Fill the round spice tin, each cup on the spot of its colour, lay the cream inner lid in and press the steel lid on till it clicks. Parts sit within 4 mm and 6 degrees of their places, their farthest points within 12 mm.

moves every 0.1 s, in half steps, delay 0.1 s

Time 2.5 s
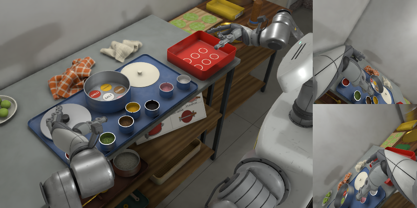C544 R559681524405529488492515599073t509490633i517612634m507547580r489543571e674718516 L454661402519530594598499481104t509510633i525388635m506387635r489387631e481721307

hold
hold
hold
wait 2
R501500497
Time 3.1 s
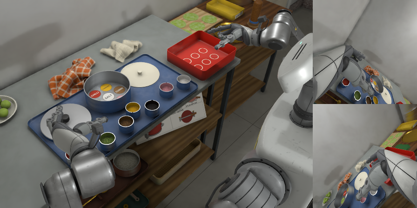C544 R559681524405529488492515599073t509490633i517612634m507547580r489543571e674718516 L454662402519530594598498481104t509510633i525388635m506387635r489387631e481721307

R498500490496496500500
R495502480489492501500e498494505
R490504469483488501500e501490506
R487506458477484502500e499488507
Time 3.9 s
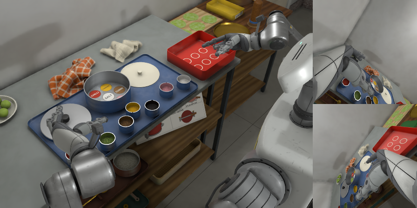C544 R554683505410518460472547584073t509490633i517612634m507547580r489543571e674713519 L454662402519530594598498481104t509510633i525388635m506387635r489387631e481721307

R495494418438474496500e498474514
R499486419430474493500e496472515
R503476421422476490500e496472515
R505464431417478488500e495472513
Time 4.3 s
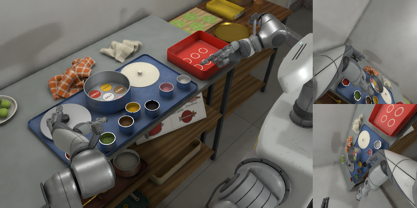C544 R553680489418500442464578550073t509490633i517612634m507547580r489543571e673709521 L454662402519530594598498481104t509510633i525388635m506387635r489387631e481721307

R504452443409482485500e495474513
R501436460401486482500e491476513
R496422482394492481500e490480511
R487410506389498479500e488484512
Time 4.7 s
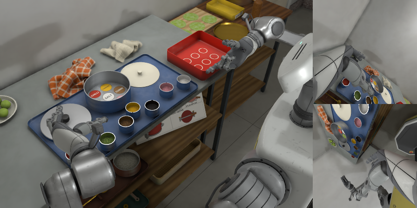C544 R553665479422464449475593473073t509490633i517612634m507547580r489543571e672700525 L454662402519530594598498481104t509510633i525388635m506387635r489387631e481721307

R477404535382504480500e485490511
R469404565377510478500e485496509
R463416590374512475500e486502509
R459434610371514474500e482504508
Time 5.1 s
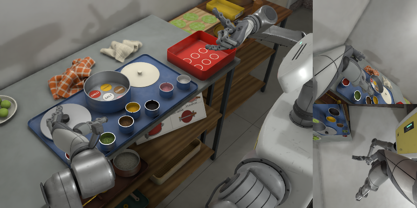C544 R547646490413452489484549414073t509490633i517612634m507547580r489543571e670697527 L454662402519530594598498481104t509510633i525388635m506387635r489387631e481721307

R455462625369516471500e484508508
R454492628369516466500e484508508
R454524623372514463500
R456552613376514461500
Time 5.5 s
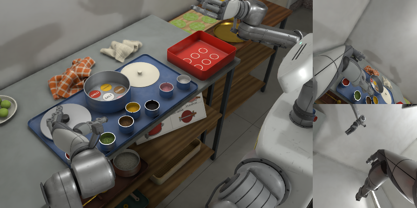C544 R536642519406488532475462411073t509490633i517612634m507547580r489543571e667696529 L454662402519530594598498481104t509510633i525388635m506387635r489387631e481721307

R460576598379516459500e481514507
R465592576385516457500e479512507
R473604550391514456500e479510507
R483608530399514454500e479508507
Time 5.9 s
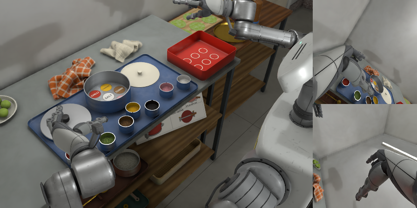C544 R528662538415545525449419473073t509490633i517612634m507547580r489543571e663696531 L454662402519530594598498481104t509510633i525388635m506387635r489387631e481721307

R492606511407514453500e479508507
R500602491416512453500e481506507
R507592477424510456500e483502506
R512580470434506458500e483500506
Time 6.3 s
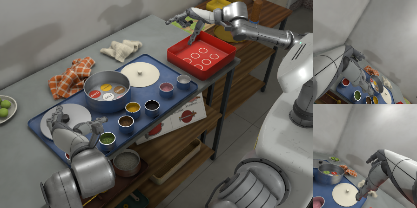C544 R527690537440578483422447534073t509490633i517612634m507547580r489543571e659698532 L454662402519530594598498481104t509510633i525388635m506387635r489387631e481721307

R514566465444504460500e484498508
R516554464454504464500e486496507
R517542466463504469500e489498505
R517530470473502475500e491498504
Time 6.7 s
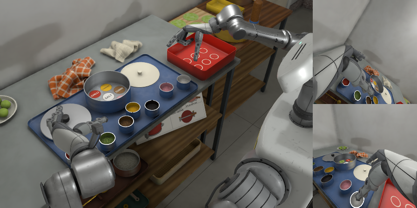C544 R531702529458580457414482548073t509490633i517612634m507547580r489543571e657698533 L454662402519530594598498481104t509510633i525388635m506387635r489387631e481721307

R515522475480500481500e491500504
R510514484487500486500
R506506493492500493500
R503500496
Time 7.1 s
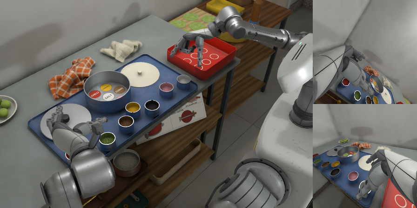C544 R533706524468578446414500550073t509490633i517612634m507547580r489543571e656698534 L454662402519530594598498481104t509510633i525388635m506387635r489387631e481721307

hold
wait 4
R504496498
hold
hold
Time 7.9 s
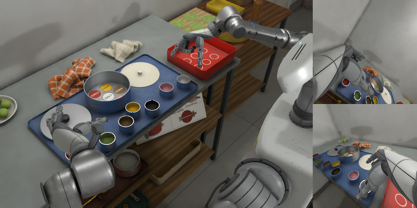C544 R534706524469578445414500550073t509490633i517612634m507547580r489543571e656697534 L454662402519530594598498481104t509510633i525388635m506387635r489387631e481721307

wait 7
R500518500t501505501i500491502
R499540498t501507501i499489502
R499560498
R500568500501498502500t501504500i500496500
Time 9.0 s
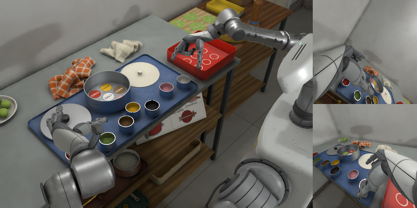C544 R533712524469578445413500550063t510496634i516603636m507547580r489543571e657702532 L454662402519530594598498481104t509510633i525388635m506387635r489387631e481721307

R502560499t500503500
R502540499t500503500
R501522497i500498500
R501508497t500509501i500490501m500500498r500500498
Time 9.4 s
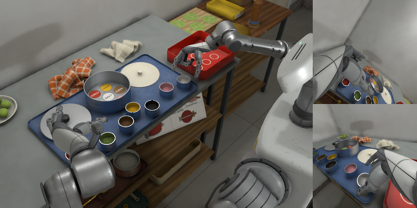C544 R533724524469578445413500549058t510499634i516601636m507547580r489543571e657708530 L454662402519530594598498481104t509510633i525388635m506387635r489387631e481721307

Rt500501500i499500500m501500500r500500501
Rt500503500i500497500m500500499r500500501
Rt500497499i500506499m500500501r500500501
hold
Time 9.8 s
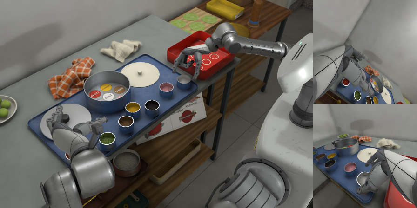C544 R533725524469578445413500549053t511503634i516597636m507547580r489543571e658708530 L454662402519530594598498481104t509510633i525388635m506387635r489387631e481721307

hold
R502510499t500501500i500498500
R502524499t501505500i500494500
R502528499
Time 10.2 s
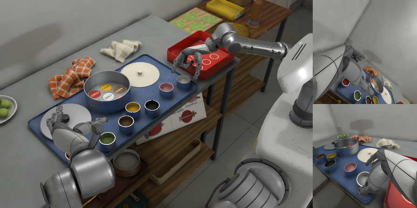C544 R533725524469578445413500549056t511501634i516600635m507547580r489543571e658708530 L454662402519530594598498481104t509510633i525388635m506387635r489387631e481721307

R502526499t501505500i500495500
R502516499t501505500i500496500
R500506500t500508500i500492500m500500499r500500499
Rt500501500i500499500m500500501r501500500
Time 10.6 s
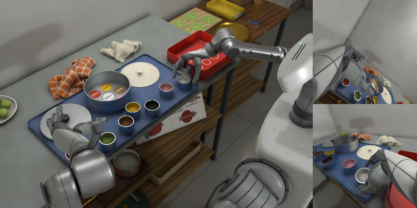C544 R533731524469578445413500549046t512508634i516593635m507547580r489543571e658711528 L454662402519530594598498481104t509510633i525388635m506387635r489387631e481721307

Rt500501500m500500501r500500501
Rt500499500r500500501
Ri500501500
Rm500500499
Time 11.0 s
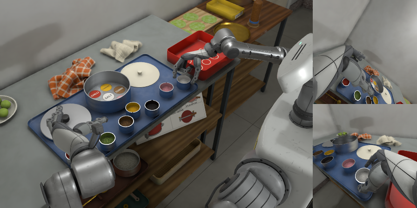C544 R533731524469578445413500549043t512510634i516592635m507547580r489543572e658711528 L454662402519530594598498481104t509510633i525388635m506387635r489387631e481721307

hold
Ri500498500
Rt501503500i500495500
Rt501507500i500495500
Rt501508500i500495500
Rt500503500i500495500
Rt499502500i500494500r500500499
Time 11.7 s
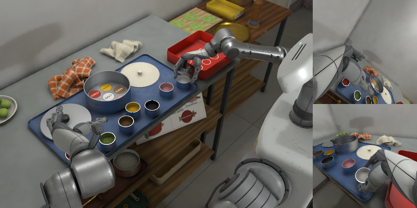C544 R533731524469578445413500549035t513515634i516587635m507547580r489543572e658711528 L454662402519530594598498481104t509510633i525388635m506387635r489387631e481721307

Rt501516498i502481497m500500498r500500497
Rt502531493i503469492m500500496
R502496499t503536491i504466490r500500497
R502480499t503536491i504466491m500500497r500500497
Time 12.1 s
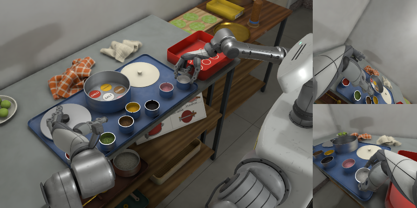C544 R533731524469578445413500549033t513516634i516583635m507547577r489544569e658711528 L454662402519530594598498481104t509510633i525388635m506387635r489387631e481721307

R499458498500502500500t502532493i504469492m500500497r500500497
R491434495t502527494i503473494m500500497r500500497
R479418492500502500500t501522496i502477496m500500497r500500497
R457418487500502500500t501518497i502482497m500500497r500501497
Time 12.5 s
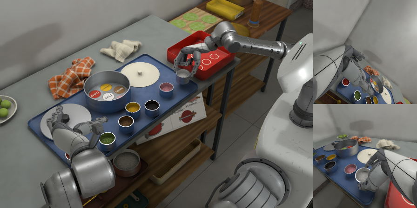C544 R531721524468578446414500550033t513516634i516584635m507547573r489544565e656707530 L454661402519530594598498481104t509510633i525388635m506387635r489387631e481721307

R434430482500502500500t500514498i501485498m500500497r500501497
R415456478500504500500t500512498i501487498m500500497r500501497
R405478476t500511499i501488499m500501497r500501498
R401492473501502502500t500513498i501487498
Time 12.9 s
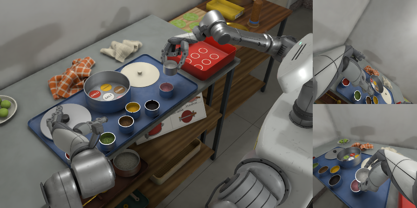C544 R516709520468578446415501552034t513516634i516584635m507547570r489545562e640704536 L454662402518530594598498481104t509510633i525388635m506387635r489387631e481721307

R400496474501504502500t501516498i502484498r500502499
R400498474t501517497i502483497m500501499
R400500474501504502500t501518497i502482497
R400500474501504502500t501518497
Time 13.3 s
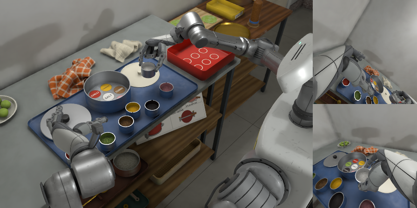C544 R490708514466578447416500554034t513516634i517584635m507549568r489547560e610707536 L454662402519530594598498481104t509510633i525388635m506387635r489387631e481721307

R400500474501504502500t501519498
R400500474501504502500t501519498
R402502475501504502500t501519498
R409506476501504502500t501517497
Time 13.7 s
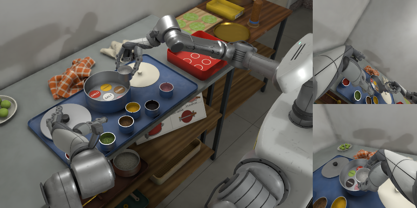C544 R468708509466578448417500555034t513516634i517584636m507549567r489547560e587707530 L454662402519530594598498481104t509510633i525388635m506387635r489387631e481721307

R420508480501504502500t501517497i501483497
R446514488t501516497
R471518494t501517498
R491514500t501517498
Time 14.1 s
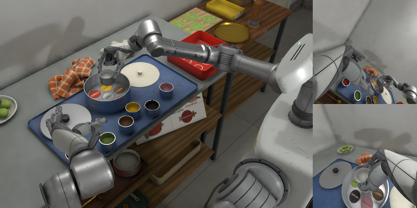C544 R455710506465578448417500556034t513516634i516584635m507549567r489547560e577706525 L453662402519530594598498481104t509510633i525388635m506387635r489387631e481721307

R500506500t501517498
R503502501500502500500t501517498i502484498
Rt501517498
Rt501517498
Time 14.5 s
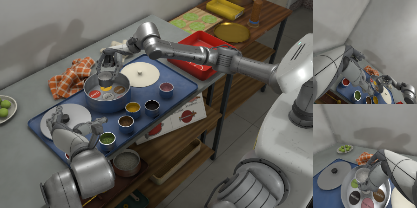C544 R454712506464578449418500557034t513516634i517584636m507549567r489547560e576707524 L454662402519530594598498481104t509510633i525388635m506387635r489387631e481721307

Rt501517498
R504498500t501516498
Rt501516498
Rt501516498
Rt501516498i501484497
Rt501516498
Rt501516498
Rt501516498
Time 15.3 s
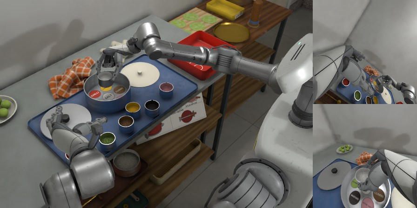C544 R454712506464578449418500557034t513516634i517584635m507549567r489547560e576708524 L454662402519530594598498481104t509510633i525388635m506387635r489387631e481721307

Rt501517497i501484497
Rt501517497i501483497
Rt501517497
R504504500t501518497
R504518500t501518497
